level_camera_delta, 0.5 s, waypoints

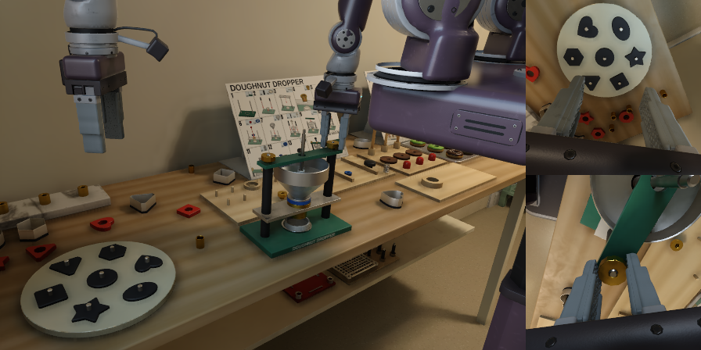R 168 274 868, 0 100 0, -94 0 34, 29. L -233 190 587, 0 100 0, -6 0 -100, 60. Base. Camera 480, 1 38 92, 100 -3 0

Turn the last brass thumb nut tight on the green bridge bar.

R501499498500556500496 L501500500 B501499501
